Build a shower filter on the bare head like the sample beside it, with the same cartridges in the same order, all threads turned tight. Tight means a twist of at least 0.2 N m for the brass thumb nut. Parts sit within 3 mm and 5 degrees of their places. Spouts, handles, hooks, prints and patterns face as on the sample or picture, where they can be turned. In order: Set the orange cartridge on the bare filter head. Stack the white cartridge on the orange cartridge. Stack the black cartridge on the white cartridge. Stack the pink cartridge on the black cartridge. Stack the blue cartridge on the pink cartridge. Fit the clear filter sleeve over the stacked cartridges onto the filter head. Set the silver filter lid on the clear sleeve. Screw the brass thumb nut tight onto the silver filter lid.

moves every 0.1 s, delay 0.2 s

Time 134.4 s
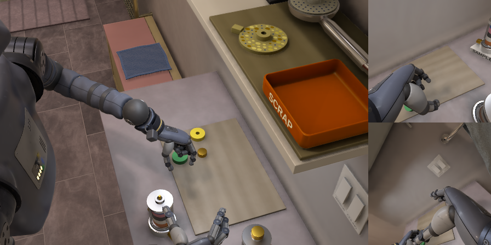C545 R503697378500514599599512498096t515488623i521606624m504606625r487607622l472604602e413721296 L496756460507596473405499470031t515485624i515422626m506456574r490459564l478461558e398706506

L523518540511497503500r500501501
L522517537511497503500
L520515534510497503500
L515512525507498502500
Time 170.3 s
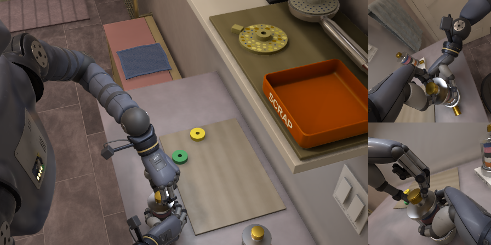C545 R481764425478542588597499525059t516509624i521581625m505584625r488585621l473581610e415729319 L481746424500600502438499578022t515469623i523431625m506434625r491460563l479461557e424700510

L497500500500554501500l500500498
L497500500500554501500r500499497l500499498
L497499500500539501500
L497499501500517501500
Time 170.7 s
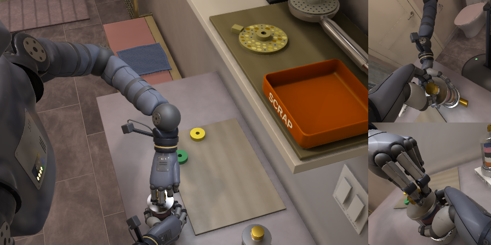C545 R481764425478542588597499525059t516508624i521581625m505583625r488584621l473581610e414730320 L481746424501600500520499598022t514470623i523432625m506434625r490460559l479460554e439695508

Lt504487496m500507498r499499498l500499499
L497499502500501501500
hold
Lt504488496i499507498r500499499
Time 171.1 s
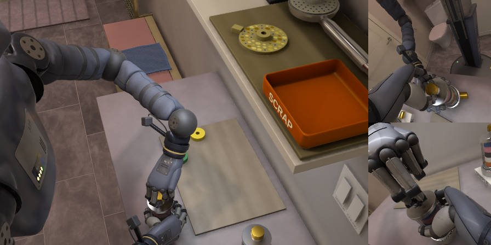C545 R481764425478542588597499525059t516508624i521581625m505583625r488584621l473581610e414730320 L481746424501600500552500585022t514470624i523432625m506435625r490459557l479459552e446696503

Lt502494499i500503499m500503499r500499500
L497499501501499501500t500501500i500499500m500499500r500501500
L497499501501483501500t500502500i500498500m500498500r500501500
L498500501500462501500t500502500i500497500m500497500
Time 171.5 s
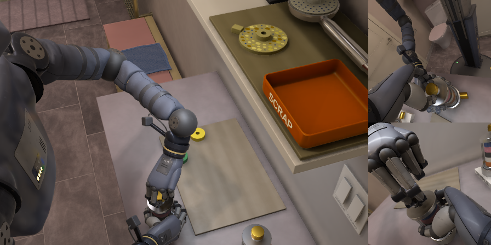C545 R481764425478542588597499525059t516508624i521581625m505583625r488584621l473581610e414730320 L481746424501600500552500585023t514471624i523432625m506435625r490458556l478459551e446696503

L498500502500450500500t501502500i500497500m500497500
L499500501500447500500i500499500
L501500499500447500500m500500499e458513505
L502501499500448499500
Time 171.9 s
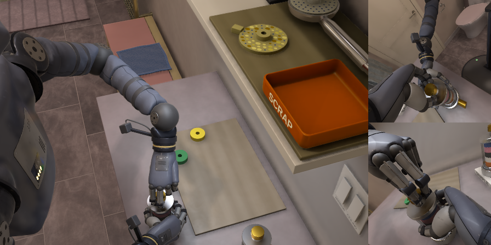C545 R481764425478542588597499525058t516509624i521581625m505584625r488585621l473581610e415730320 L480746424500600501507499600029t513474624i523429625m506430626r490459556l478459551e436695509

L501500500500460499500
L501499500499481499500
L501500500500495500500
hold
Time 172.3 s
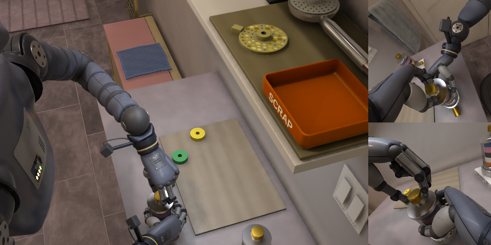C545 R481764425478542588597499525058t516509624i521581625m505584625r487585621l473581610e415729319 L480746424500600500437500578030t514475624i523429625m506430625r490459556l478459551e421701509

hold
L500501500t501493500i500508500m501507500r500501510l501502508
L500501500500501500500t501498500i500502500m501501500
L501502500t502488497i500506498m500505498r500500505l500501505
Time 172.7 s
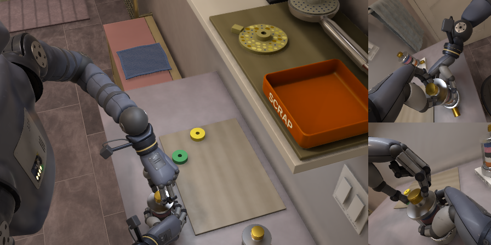C545 R481764425478542588597499525058t516509624i521581625m505584625r487585621l473581610e415729319 L480746424500600500436500577030t514474624i523429625m506430625r490459557l478459552e420702509

Lt503476491i499512496m499511495r500499498l500500498
Lt504467486i498517495m499516494r500500497
L500501500500503500500r500500497
L500501500500518500500t504468486i497518494m500517493r500500497l501499498
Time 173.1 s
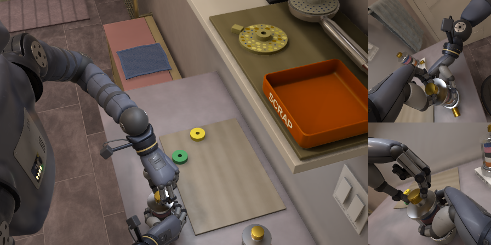C545 R481764425478542588597499525058t516509624i521581625m505584625r487585621l473581610e415729319 L480746424500600500436500577023t515470623i524432625m506432624r490459563l479461557e420702509

L500502500500533501500m500518493l501499498e522486506
L501502500500540501500r500499497l500499498
L500501500500542500500l500500498
L499501500500543500500
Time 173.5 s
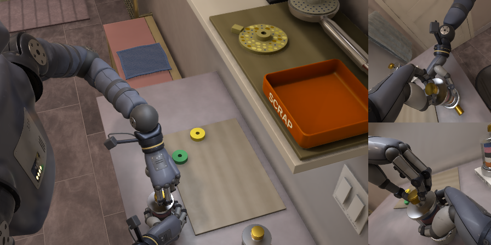C545 R481764425478542588597499525058t516509624i521581625m505584625r487585621l473581610e415729319 L481746424500600500466500594022t515469623i523433625m507432624r490460560l479460554e425698511

L499501500500540501500m499517493r500499498l500499498
L499501500500525501500
L499501500500509501500
Rt497535493m499488498r501494500 Lt504467485i498517495r499499499
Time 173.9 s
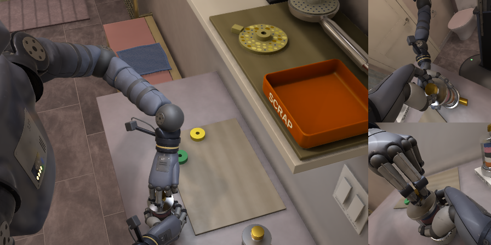C545 R481764425478542588597499525058t516509624i521581625m505584625r487585621l473581610e415729320 L481746424500600500524500597022t515470623i523433625m506433624r490458557l478459552e438696507

hold
L499501500500502500500
L499501500500512500500
L499501500501523500500
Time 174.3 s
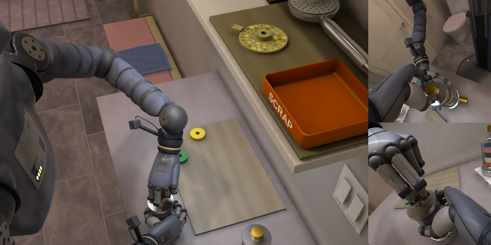C545 R481764425478542588597499525058t515509624i521581625m504584625r488585621l473581610e415729320 L481746424500600500528500596022t514470623i523433625m506433624r490457556l478458551e440696506

L499502500501528500500
L499502500500527501500
L498501500500517501500
hold
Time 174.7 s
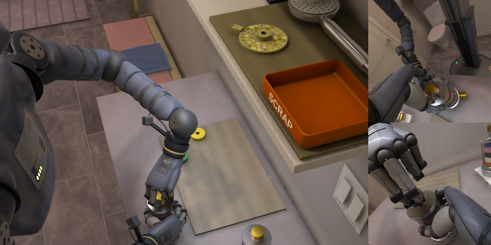C545 R481764425478542588597499525058t515509624i521581625m504584625r488585621l473581610e415729320 L481746424501600500554500584022t514470623i523434625m506433624r489457556l478458551e446696502

L498501500501501500500
hold
Lt503474490i499512496m500513495
Lt501491498i500504499m500504499
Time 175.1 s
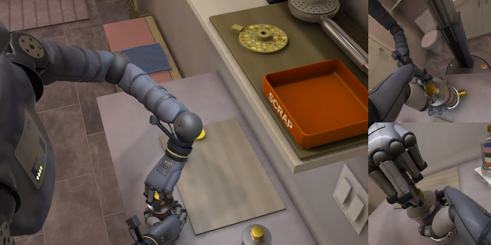C545 R481764425478542588597499525058t515509624i521581625m504584625r488585621l473581610e415729320 L481746424500600500566500575022t514470623i523434625m506433624r489457556l478458551e450696500

L498501501500499500500t500501500i500499500m500499500
L498500501t500502500i499498500m500498500
L499500501t501502500i499496500m500497500
L500500500t501503500i500495500m500496500
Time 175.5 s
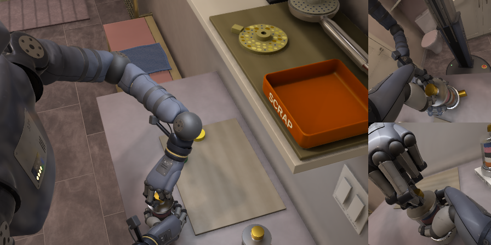C545 R481764425478542588597499525058t515509624i521581625m504584625r488585621l473581610e415729320 L481746424500600500566500575025t512473624i523433625m506432625r489457556l478458551e450696500

L501499500500496500500t502506500i501497500m500496500r500501502l500501501
L501499500500477500500t502505500m500499500r500502506l501502505
L501500500500457500500t501503500i500499500r500500505l500501504
L500501501500449500500r500500503l500501503
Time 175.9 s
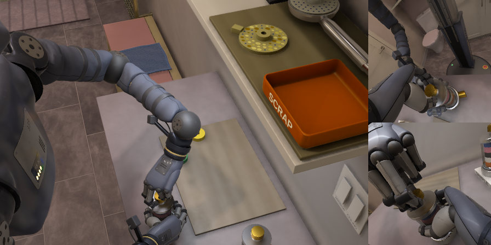C545 R481764425478542588597499525058t515509624i521581625m504584625r488585621l473581610e415729320 L480746424500600500560500580034t514477624i523429625m506427625r490458558l478459552e449696500

L500500501500447500500m500500501r500500502l500500502
L501500500500447500500r500500502
L501500499500448499500r500500502l501500502e465509505
L501500499500449499500r500500502
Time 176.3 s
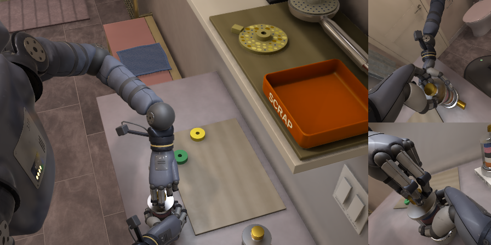C545 R481764425478542588597499525058t515509624i521581625m504584625r488585621l473581610e415729319 L480746424500600501488499599036t515479624i523428625m506427625r490459563l478460557e434696510

L501499499500449499500l500500502
L501499499500448499500r500500501l500500501e469539469
L501500500500447499500r500501501
L502500500501446500500l501501501
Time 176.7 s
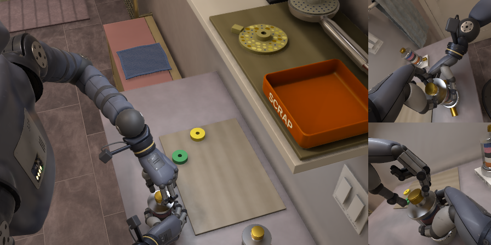C545 R481764425478542588597499525058t515509624i521581625m504584625r488585621l473581610e415729319 L480746424500600500422500562036t515479624i523428625m506428626r490459565l478460559e420703508

L502500500501445500500r500501501
L501500500501445500500
L500501500501448500500e498526431
L500500499501465500500
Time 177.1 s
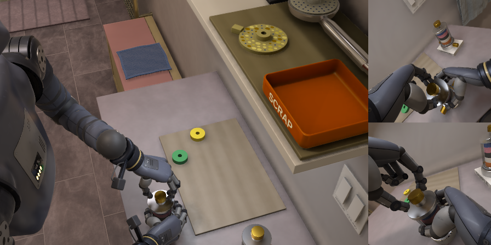C545 R481764425478542588597499525058t515509624i521581625m504584625r488585621l473581610e415729319 L481746424500600499400500496036t515479624i523428625m506428626r490460566l479461560e409722485

L500500499501486500500
L500501501501497501500
hold
L501500500t500499501i501501501m500503500
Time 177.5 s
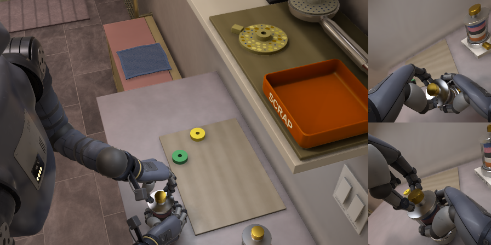C545 R481764425478542588597499525058t515509624i521581625m504584625r488585621l473581610e415730320 L480746424500600500416500446036t515479624i523428625m506428626r490460566l479461560e408729465

Lt500496501i501504501m500506500
L501500500500501500500i500505500
Lt500494500i500506500m500504500
L500501500500501500500t500497499i500503499m500502499
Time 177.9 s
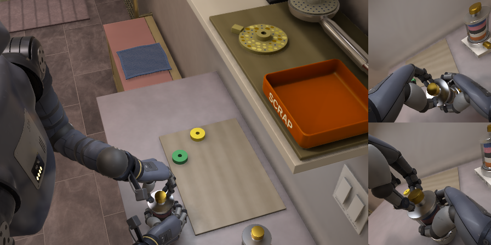C545 R481764425478542588597499525058t515509624i521581625m504584625r488585621l473581610e415729320 L480746424500600500416500446031t515477625i524430626m506432626r490460566l479461560e408729465

Ri500484498m501488499r500494500 L500501500500517500500t501493498i499505499m500504498r500500498l500499498
L501501500500539500500t501490497i499506498m500505498r500500497l501500497e500483551
L501500501500550500500t501490498i499507499l501500497
L500500500499552500500t501490498i499508498r500500497l501500497
